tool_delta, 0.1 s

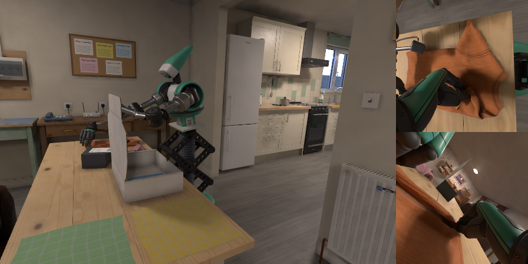R -661 379 1293, 4 73 -68, 35 -65 -67, 0, tips 15 40 125, 20 52 126, 5 47 126, -12 47 122, -27 49 109. L -478 376 1426, 55 78 -28, 69 -62 -36, 0, tips 18 -42 125, 22 -56 126, 8 -51 127, -12 -47 121, -28 -49 109. Base. Camera 1205, 1 21 98, 100 -3 0

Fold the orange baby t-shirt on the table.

R500500500t503522492i499487495m500494497r500500500l500500500 L503497498500500500500t503462478i497524489m497512493r500500500l500500500 B500500500
